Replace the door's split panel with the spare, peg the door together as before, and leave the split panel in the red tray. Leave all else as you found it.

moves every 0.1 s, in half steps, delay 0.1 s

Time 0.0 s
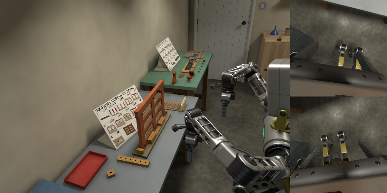C529 R603679512500600500543500590110e654638561 L542689439500600500543500590110e569646374

hold
R500498500 L500498500
R500490500e500490500 L500490500e500490500
R500480500e500480500 L500480500e500480500
R500472500e500470500 L500470500e500470500
R500464500e500464500 L500464500e500464500
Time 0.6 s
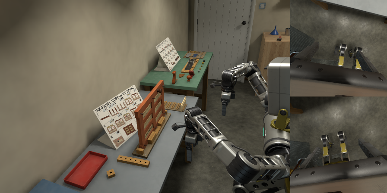C529 R603677512500600500543500590110e654636561 L542686439500600500543500590110e569644374

R500454500e500458500 L500456500e500458500
R500448500e500454497 L500448500e501454501
R500450500e500456497 L500450500e501456501
R500460500e500460500 L500460500e500460500
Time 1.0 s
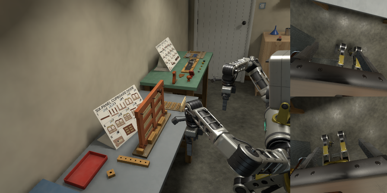C529 R603667512500600500543500590110e654627561 L541676439500600500543500590110e569635374

R500462500e499460501 L500462500e500460500
R500458500e500458500 L500458500e500458500
R500458500e500458500 L500458500e500460500
R500460500e500460500 L500458500e500460500
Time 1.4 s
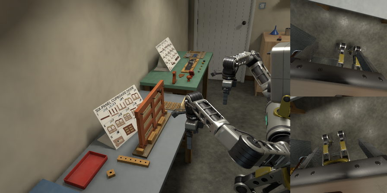C529 R603658512500600500543500590110e654618561 L541667439500600500543500590110e570626374

R500462500e500460500 L500462500e500460500
R500462500e500460500 L500462500e500460500
R500460500e500460500 L500460500e500460500
R500460500e500460500 L500460500e500460500
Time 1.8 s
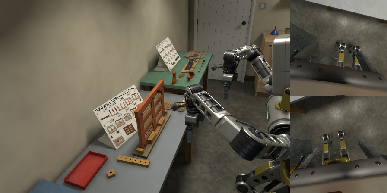C529 R603649512500600500543500590110e654609560 L541658439500600500543500590110e569617374

R500458500e500460500 L500460500e500460500
R500460500e500460500 L500462500e500460500
R500460500e500460500 L500460500e500460500
R500460500e500460500 L500460500e500460500
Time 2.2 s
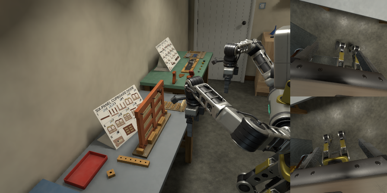C529 R603640512500600500543500590110e654600560 L541650439500600500543500590110e570609374

R500460500e500460500 L500460500e500460500
R500462500e500460500 L500462500e500460500
R500462500e500460500 L500460500e500460500
R500462500e500460500 L500460500e500460500
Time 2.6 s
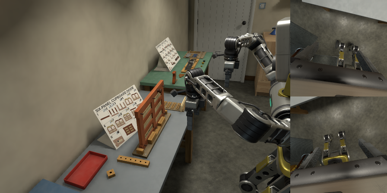C529 R603631512500600500543500590110e654591560 L541641439500600500543500590110e570600374

R500460500e500460500 L500460500e500460500
R500460500e500460500 L500462500e500460500
R500464500e499462501 L500464500e499462499
R500472500e500464503 L500472500e497464497
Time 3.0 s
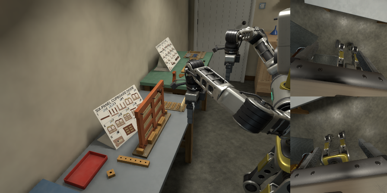C529 R603623512500600500543500590110e654583560 L541632439500600500543500590110e570591374

R500482500e500474503 L500482500e499474499
R500490500 L500492500
hold
R500498500 L500498500
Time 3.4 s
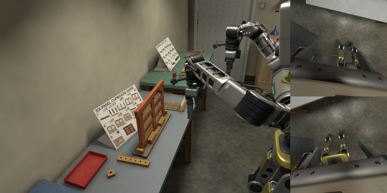C529 R603618512500600500543500590110e654577561 L542628439500600500543500590110e569586374

hold
hold
hold
B505500500
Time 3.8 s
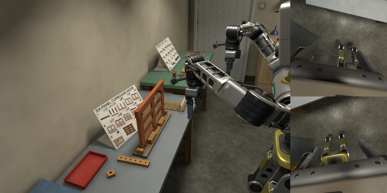C529 R603618512500600500543500590110e654577561 L542628439500600500543500590110e569586374

B515500499
B528500498
B541500497
B552500496
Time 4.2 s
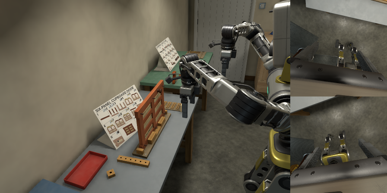C529 R596618515500600500543500590110e649577564 L534628443500600500543500590110e564586377

B558500495
B562500495
B562499496
B559499496
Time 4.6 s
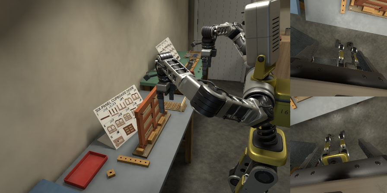C529 R574618528500600500545500590110e629577574 L511628456500600500544500590110e541586389

B553500496
B544500497
B533500498
B521500498
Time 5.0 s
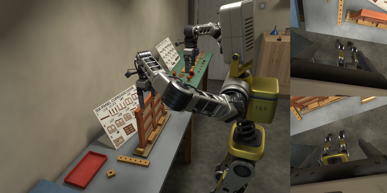C529 R554618538500600500545500589110e609577585 L491628468501600500545500589110e519586401

B510500497
B511500489
B524500475
B538499462
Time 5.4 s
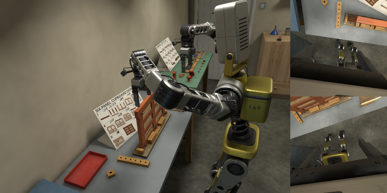C529 R552618542500600500548500588110e604577588 L486627473500600500548500588110e511586405

L491504508 B544498458
B539498464
B524499477
hold
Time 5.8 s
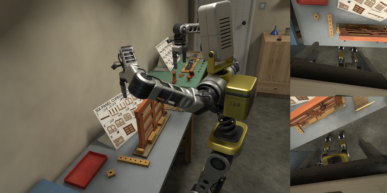C529 R543619558500600500557500582110e603577597 L471628497501600499557500582110e490586426

L505498493
hold
hold
hold
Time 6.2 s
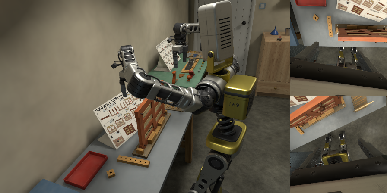C529 R544618557500600500558500582110e603577598 L471628497500600500558500582110e487586428

hold
hold
E504507
E516529
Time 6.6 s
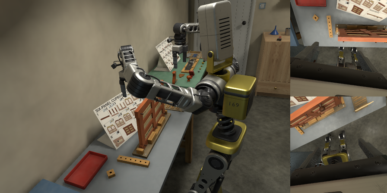C529 R544618558500600500558500582110e603577598 L471628497500600500558500582110e487586428

E533561
E550593
E561613
E563616
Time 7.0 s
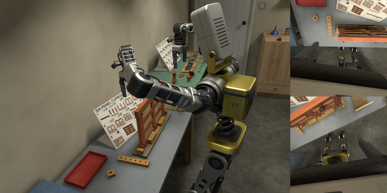C529 R544618558500600500558500582110e603577598 L471628497500600500558500582110e487586428

E554600
E537568
hold
hold
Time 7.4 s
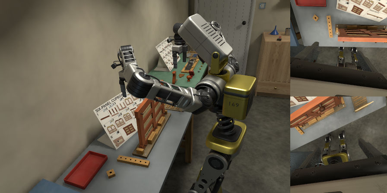C529 R544618558500600500558500582110e603577598 L471628497500600500558500582110e487586428

hold
hold
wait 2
R489518512500498500490 L511522502500496500478
R479540526500494500472 L525548505500490500460
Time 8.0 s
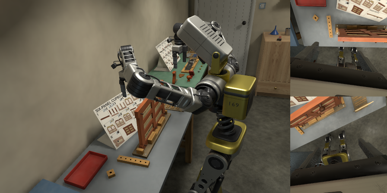C529 R544618558500600500558500582110e603577598 L471628497500600500558500582110e487586428

R468558538500492500500 L536572507500484500460
R461568547500490500482 L543584507500482500460
R458572549500490500500e483534518 L542590506500482500460e492516498
R458574549500490500482e483532514 L537588505500482500479e492514503
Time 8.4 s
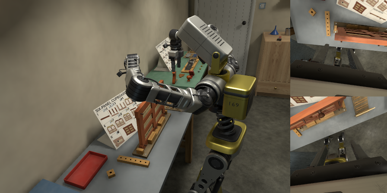C529 R538630565500600500553500585064e599584601 L478642498500600500549500587041e486589427

R458574549501488502500 L524574503502488499500e491516504
R458574549501490502483 L511556502502494499500
R458572549500490500500 L503530501
R461570547500490500491
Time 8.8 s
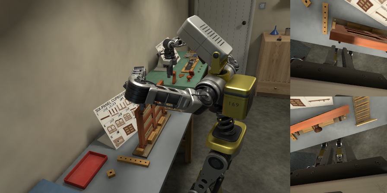C529 R529646576500600500546500589029e595591604 L484658499500600500540500592020e484593428

R468558538501492502500
R477540527501494502500
R487520513
hold
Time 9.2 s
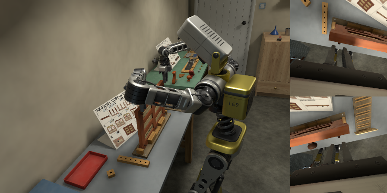C529 R522658585500600500540500591020e590598606 L484659499500600500540500592020e483593428

R500500500
hold
R500502500 L498502501
R495512503 L495514503
R492524506 L491526504
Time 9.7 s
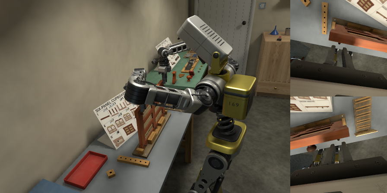C529 R521659585500600500540500592020e590599606 L484659499500600500540500592020e483593428

R492526506500498500500 L491526504
R493524504 L493522504
R497520502 L497520502
R498516501 L498518501
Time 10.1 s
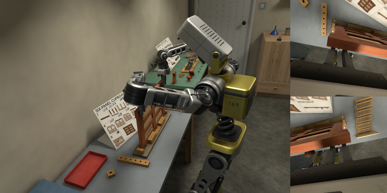C529 R519665586500600500539500592020e588601606 L482665500500600500540500592020e482595429

R497510499
R499504498 L500502500
hold
R500498500500500500480 L500500500500500500480
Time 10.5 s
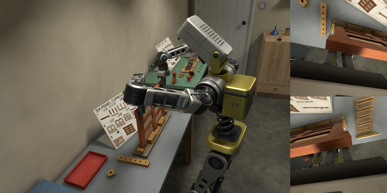C529 R519667586500600500539500592020e588602606 L482667500500600500540500592020e482596430

hold
R500500500
hold
R502500499 L502500499
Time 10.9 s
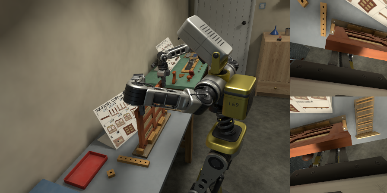C529 R519667586500600500539500592007e588602606 L482667500500600500540500592006e482596430

R509500496 L509500496
R519500492e514494503 L519500492
R528500488e522490505 L527500487
R533500485 L533500485
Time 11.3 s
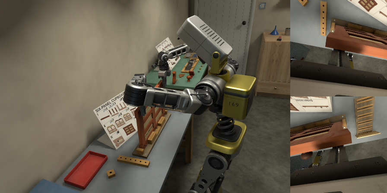C529 R521667585500600500539500592007e589602607 L484667499500600500540500592006e482596429

R537500483 L537500483500500500500
R536506486 L537504483e507494488
R527532490 L526532488
R516562495 L516564495
